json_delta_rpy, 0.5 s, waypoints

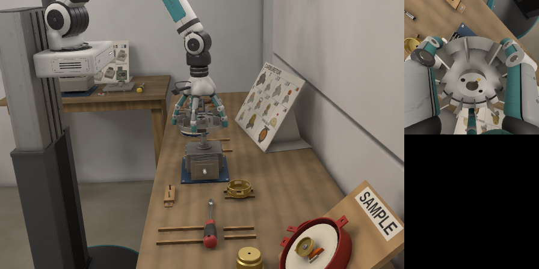R 516 -172 1024, 0 0 -100, 25 97 0, 158, tips 0 -89 145, 84 -26 147, 53 74 145, -53 75 145, -85 -26 146. Base. Camera 544 -1495 1446, -2 94 -34, 100 1 -4

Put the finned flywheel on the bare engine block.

{"arm": {"position": {"x": 4.5, "y": 13.1, "z": -3.1}, "rotation": {"roll": 0.0, "pitch": 0.1, "yaw": 1.0}, "grip": 0.95, "thumb": {"thumb_x": -1.0, "thumb_y": 16.1, "thumb_z": 5.0}, "index": {"index_x": -42.0, "index_y": 19.0, "index_z": 4.0}, "middle": {"middle_x": -28.0, "middle_y": -34.0, "middle_z": 6.0}, "ring": {"ring_x": 32.0, "ring_y": -38.0, "ring_z": 6.0}, "little": {"little_x": 38.0, "little_y": 16.0, "little_z": 5.0}}, "base": {"forward": 0.0, "left": -0.2, "turn_left": 0.0}}
